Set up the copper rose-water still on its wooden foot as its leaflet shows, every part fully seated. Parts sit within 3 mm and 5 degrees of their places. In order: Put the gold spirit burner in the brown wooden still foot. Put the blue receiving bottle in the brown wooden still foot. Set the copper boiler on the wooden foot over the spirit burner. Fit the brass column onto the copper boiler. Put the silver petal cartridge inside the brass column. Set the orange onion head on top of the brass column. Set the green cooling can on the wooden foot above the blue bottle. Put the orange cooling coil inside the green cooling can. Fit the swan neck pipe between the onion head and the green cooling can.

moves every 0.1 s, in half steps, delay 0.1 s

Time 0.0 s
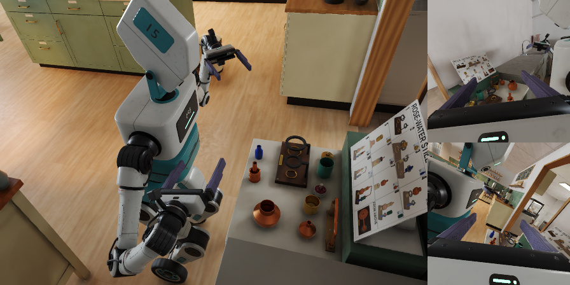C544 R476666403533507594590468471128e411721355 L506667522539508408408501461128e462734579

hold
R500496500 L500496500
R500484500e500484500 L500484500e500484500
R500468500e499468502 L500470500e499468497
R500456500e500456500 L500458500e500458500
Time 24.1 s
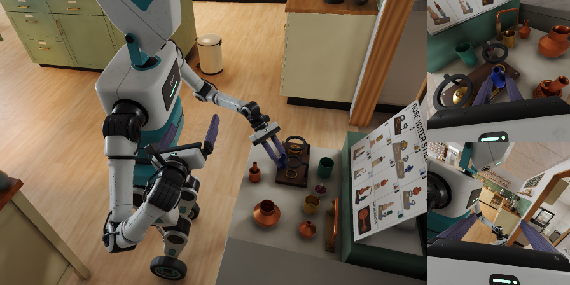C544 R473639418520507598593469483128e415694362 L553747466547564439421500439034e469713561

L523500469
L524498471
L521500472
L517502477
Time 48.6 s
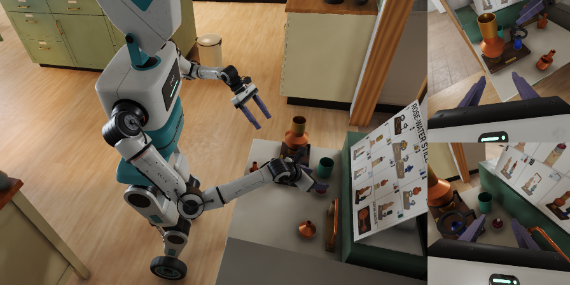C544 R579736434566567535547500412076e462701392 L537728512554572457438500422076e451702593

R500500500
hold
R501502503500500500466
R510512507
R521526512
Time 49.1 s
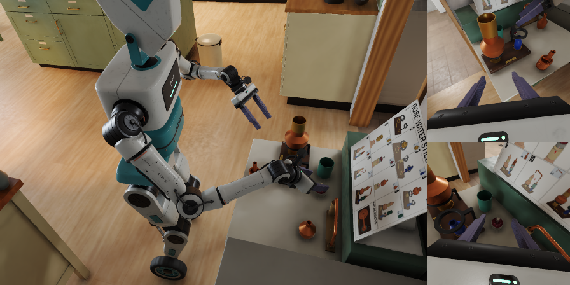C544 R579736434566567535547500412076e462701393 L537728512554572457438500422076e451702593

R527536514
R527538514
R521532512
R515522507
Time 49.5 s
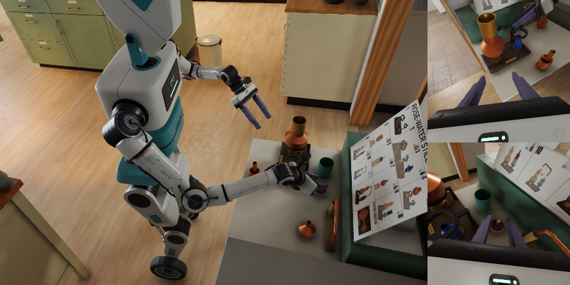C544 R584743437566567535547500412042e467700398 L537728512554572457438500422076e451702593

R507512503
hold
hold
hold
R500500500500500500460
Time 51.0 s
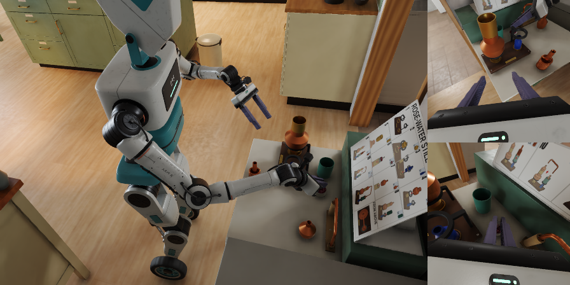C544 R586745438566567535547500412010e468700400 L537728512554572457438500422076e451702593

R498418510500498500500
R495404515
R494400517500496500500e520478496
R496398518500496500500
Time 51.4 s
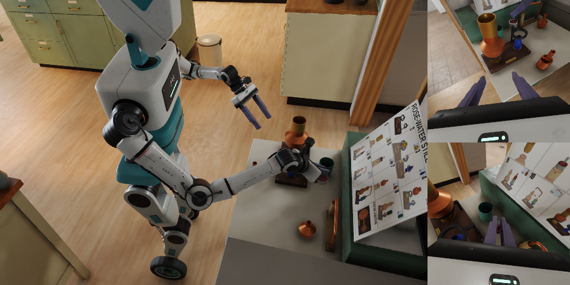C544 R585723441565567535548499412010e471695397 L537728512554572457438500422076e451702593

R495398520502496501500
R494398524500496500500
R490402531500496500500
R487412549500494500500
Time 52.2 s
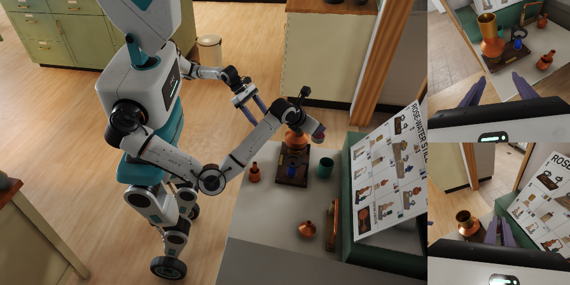C544 R579688464563567540554499416010e482683404 L537728512554572457438500422076e451702593

R471484599502494501500
R472494597500494500500
R474510591
R478518573500496500500
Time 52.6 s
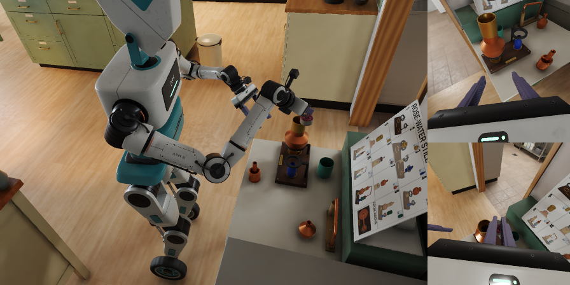C544 R573688485561567542557500418010e485683414 L537728512554572457438500422076e451702593

R484518550
R492514527
hold
hold
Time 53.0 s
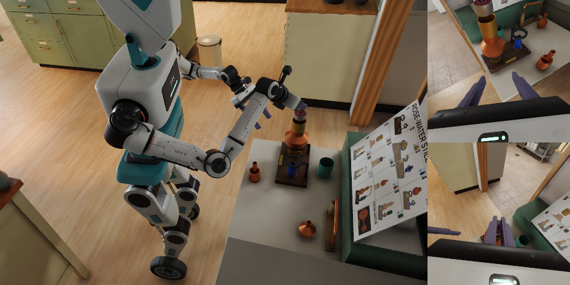C544 R571690492560567543558500419010e484684417 L537728512554572457438500422076e451702593

hold
hold
R498510499
R499522497e491518500
R501530498501500498500
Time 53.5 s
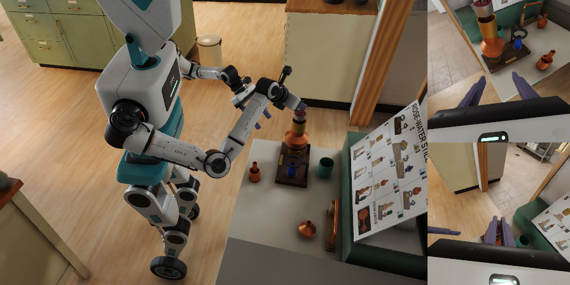C544 R571691492560567543558500419010e484684417 L537728512554572457438500422076e451702593

R500534500
R500538500
R500536500
R500532500
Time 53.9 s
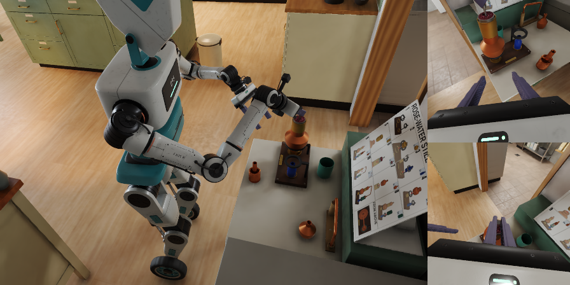C544 R571700492561567543558500419010e481690417 L537728512554572457438500422076e451702593

R500522500
R498512499
hold
hold
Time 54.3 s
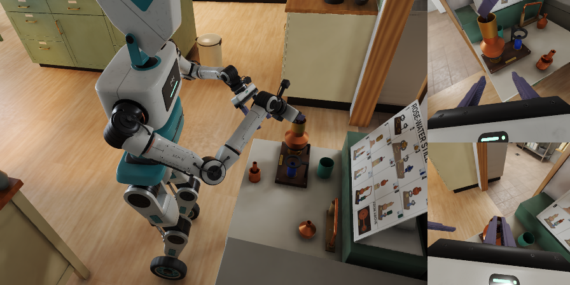C544 R571704491561566544558500419010e480691416 L537728512554572457438500422076e451702593

hold
R500502500499500502522
hold
hold
hold
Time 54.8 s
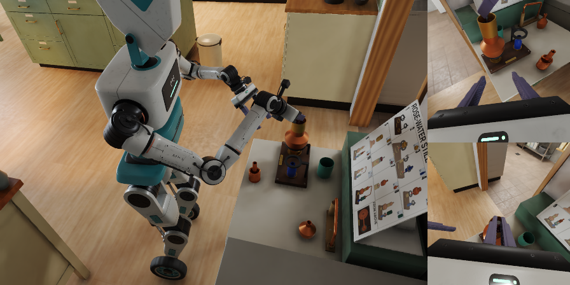C544 R571704491561567543558500419012e480691416 L537728512554572457438500422076e451702593

hold
hold
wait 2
R486486492500500500516
R472472479
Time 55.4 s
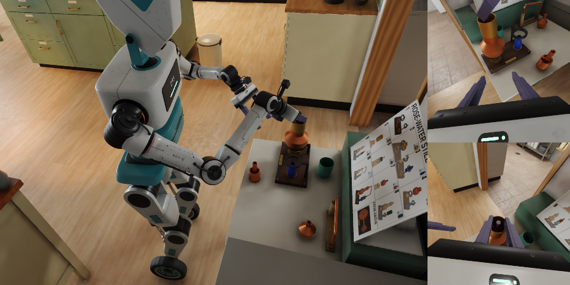C544 R570704491560567543558500419032e480691416 L537728512554572457438500422076e451702593

R457466463500504500500
R451468454500510500500
R462486439500512500500e475522462
R477510424500514500500e467526457
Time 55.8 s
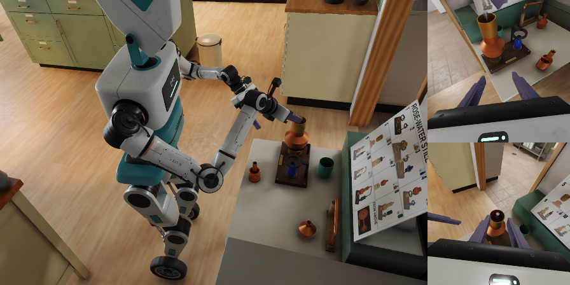C544 R561696483563566541555500416048e478693410 L537728512554572457438500422076e451702593

R491530408499516502500e460526449
R497540400499518502500
R500544399500518500500
R501544397500518500500
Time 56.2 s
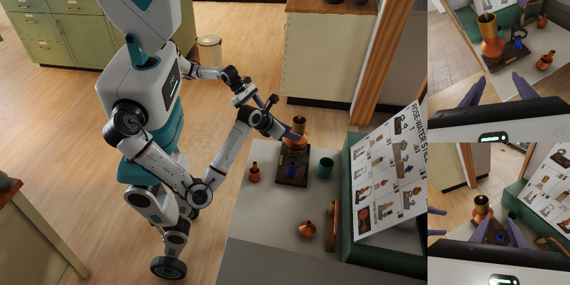C544 R559703463567567533544500410048e469699399 L537728512554572457438500422076e451702593

R499544396500518500500
R499544396500516500500
R501544397499518502500
R501544397499518502500
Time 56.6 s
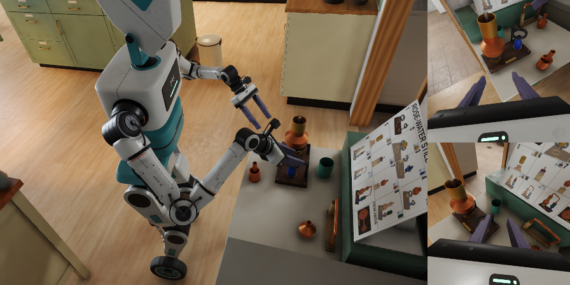C544 R558713440571567524532500405048e457702387 L537728512554572457438500422076e451702593

R498546398500518500500
R496544397500518500500e450508471
R496542397498518499500
R495542399498516499500
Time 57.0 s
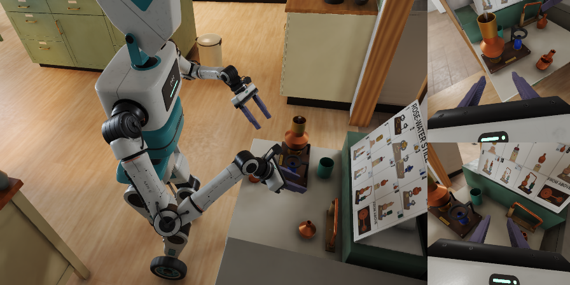C544 R558724414573567513517500401048e443704378 L537728512554572457438500422076e451702593

R492540402500514500500
R490534410500512500500
R492524430499510502500
R496516456499506502500
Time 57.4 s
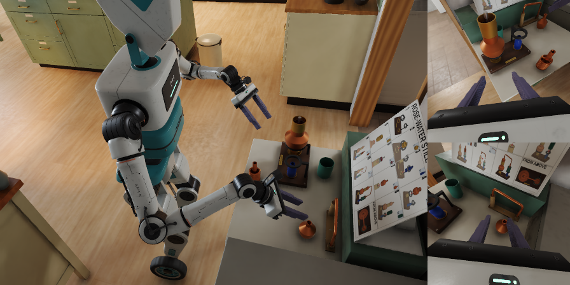C544 R556731397574567507509500400048e436703373 L537728512554572457438500422076e451702593

R499508478498504499500
R499504493
hold
hold
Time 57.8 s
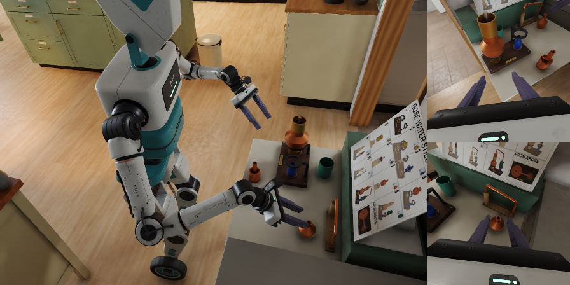C544 R556732392574567505507500400048e434702371 L537728512554572457438500422076e451702593

R512514503
R524528504
R530538502
R530538502
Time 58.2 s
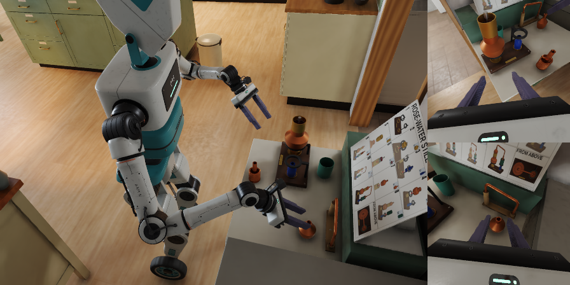C544 R560737393574567505507500400048e437703374 L537728512554572457438500422076e451702593

R525532503
R517522501
R509510500
hold
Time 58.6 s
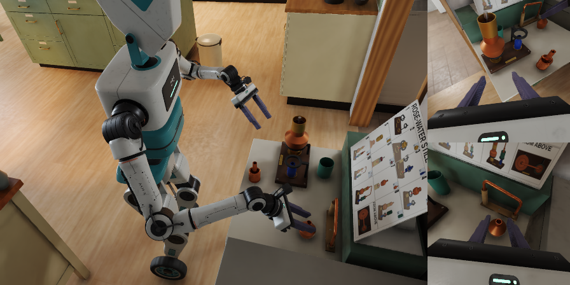C544 R564743393574567505507500400048e440705377 L537728512554572457438500422076e451702593

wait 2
R500502500500500500460
R500500500500500500460
R500500500500500500460
hold
R500500500500500500460
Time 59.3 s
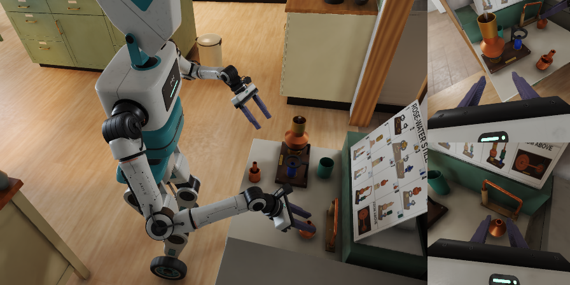C544 R564743393574567505507500400034e440705377 L537728512554572457438500422076e451702593

R500500500500500500477
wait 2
R499490502
R501470507
R503448523500496500500
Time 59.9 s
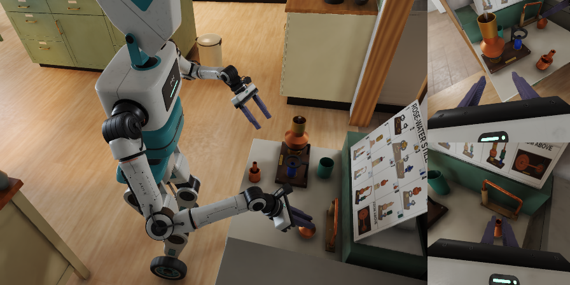C544 R564742393574567505507500400017e440705377 L537728512554572457438500422076e451702593

R505436548500492500500
R504430568500490500500
R505430577500488500500
R506430579500486500500
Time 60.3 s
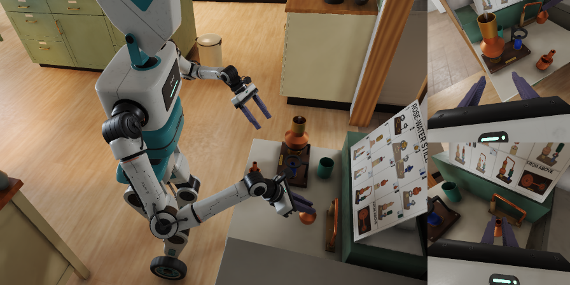C544 R565727405574567509512499401017e447702378 L537728512554572457438500422076e451702593

R506432584502486501500
R507434587502486501500
R506436588500484500500
R506436588501484498500
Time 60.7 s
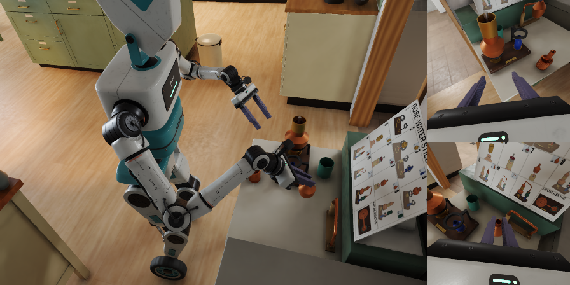C544 R566712424572567517523500403017e458699383 L537728512554572457438500422076e451702593

R506436588501484498500
R507436587500484500500
R504436588500484500500
R504436588501484498500
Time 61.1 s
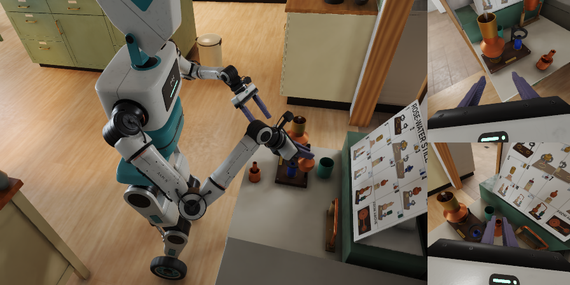C544 R567700440570567524533500406017e467695389 L537728512554572457438500422076e451702593

R505436586503484499500e550468549
R504436588502484501500e549464553
R506436588500484500500e546458554
R505450590501484498500
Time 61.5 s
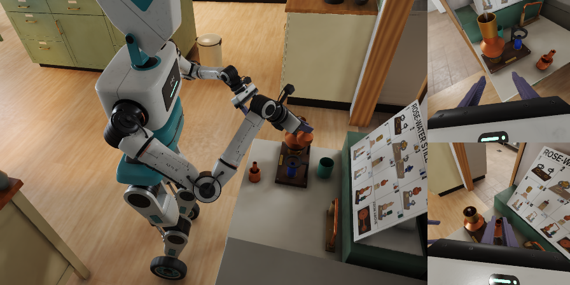C544 R569685462566567534546500411017e481685402 L537728512554572457438500422076e451702593

R505474595501484498500
R506502593501486498500
R505526586500488500500
R504536570501492498500
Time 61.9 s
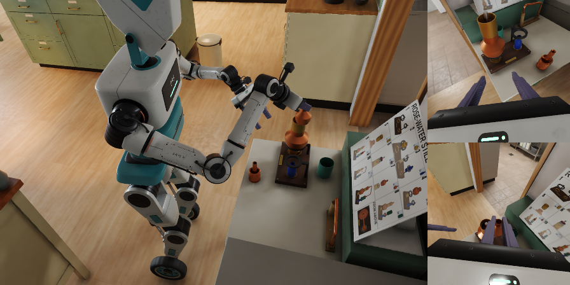C544 R570681482562567541555500417017e486680413 L537728512554572457438500422076e451702593

R502530549501494498500
R501518527
R500506511
hold
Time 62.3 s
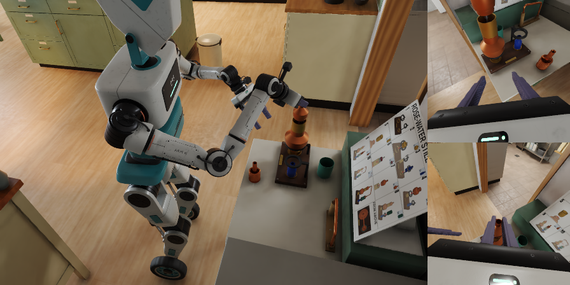C544 R571687492561567543558500419017e486682417 L537728512554572457438500422076e451702593

hold
R499508497
R500518496
R499520497
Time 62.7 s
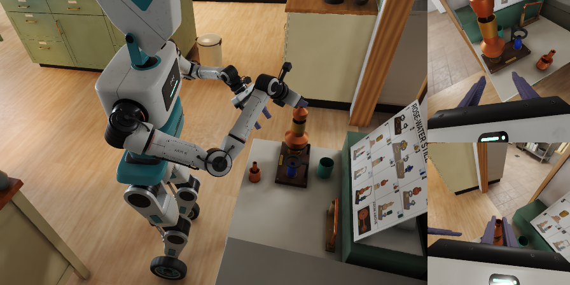C544 R571688492561567543558500419017e485683416 L537728512554572457438500422076e451702593

R500518500
R500518500
R500518500e492514503
hold
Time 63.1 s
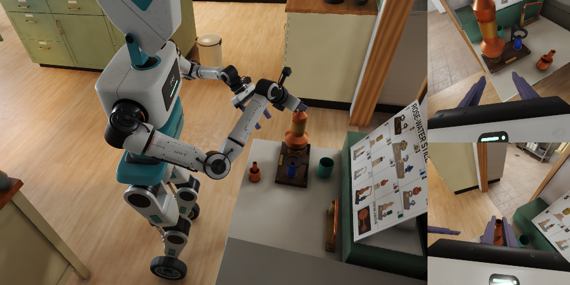C544 R571692491561567543558500419017e484684416 L537728512554572457438500422076e451702593

R500502500
hold
hold
R500502500500500500521
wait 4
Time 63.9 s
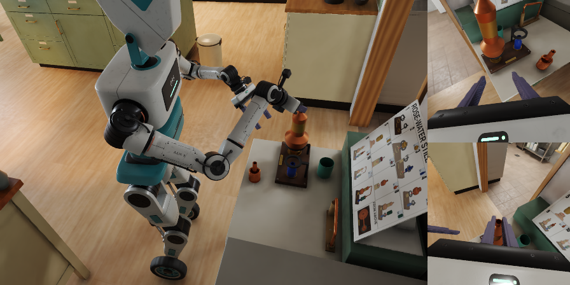C544 R571693491561567544558500419017e483686416 L537728512554572457438500422076e451702593

hold
hold
hold
R489484491500500500540
R479466479500500500540
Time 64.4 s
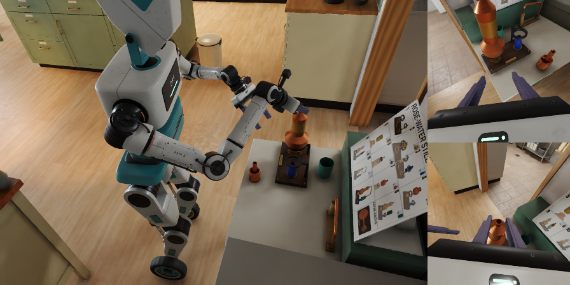C544 R571693491561567543558500419038e483686416 L537728512554572457438500422076e451702593

R489446471500504500529
R507438466499508502500
R523454460498512504500
R536482450498514505500
